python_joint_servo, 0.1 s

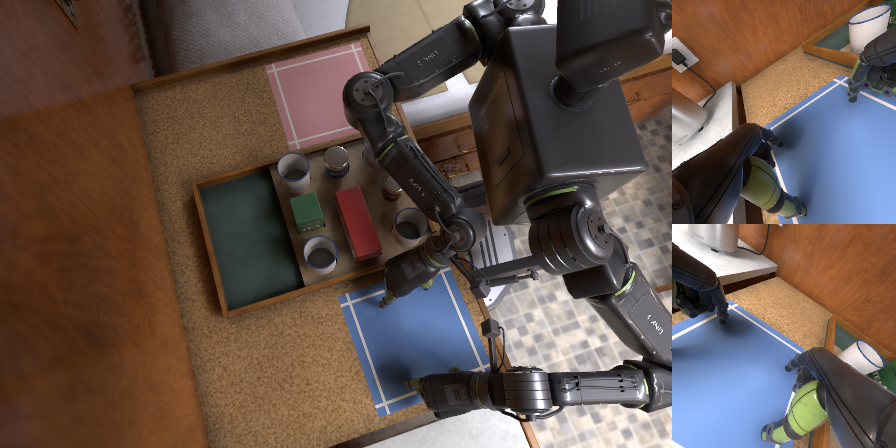R joints 82 -21 -98 101 44 -89 110, 269 247 17, -5 15 -99, 95 30 0, 57, tips 15 -3 124, 15 96 126, 6 43 74, -10 40 66, -21 39 59. L joints 119 140 -117 140 70 -64 16, 239 410 14, 2 -16 -99, -99 -16 1, 57, tips 15 2 125, 15 -96 126, 6 -43 74, -10 -40 66, -22 -39 59. Torso joints 374. Base. Camera 428 395 969, -3 -32 -95, -100 9 0
right.servo_j([1.430, -0.366, -1.709, 1.763, 0.765, -1.557, 1.913])
right.gripper.move(0.057)
right.move_thumb(0.015, -0.003, 0.124)
right.move_index(0.015, 0.096, 0.126)
right.move_middle(0.006, 0.043, 0.074)
right.move_ring(-0.010, 0.040, 0.066)
right.move_little(-0.021, 0.039, 0.059)
left.servo_j([2.080, 2.445, -2.047, 2.450, 1.217, -1.124, 0.276])
left.gripper.move(0.057)
left.move_thumb(0.015, 0.002, 0.125)
left.move_index(0.015, -0.096, 0.126)
left.move_middle(0.006, -0.043, 0.074)
left.move_ring(-0.010, -0.040, 0.066)
left.move_little(-0.022, -0.039, 0.059)
torso.move(0.374)
base.move(0.000, 0.000, 0.000)

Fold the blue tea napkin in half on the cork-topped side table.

right.servo_j([1.425, -0.369, -1.715, 1.758, 0.760, -1.553, 1.914])
left.servo_j([2.079, 2.449, -2.057, 2.449, 1.209, -1.118, 0.275])
left.gripper.move(0.053)
left.move_thumb(0.016, -0.002, 0.126)
left.move_index(0.015, -0.091, 0.127)
left.move_middle(0.006, -0.043, 0.073)
left.move_ring(-0.010, -0.040, 0.065)
left.move_little(-0.021, -0.038, 0.060)
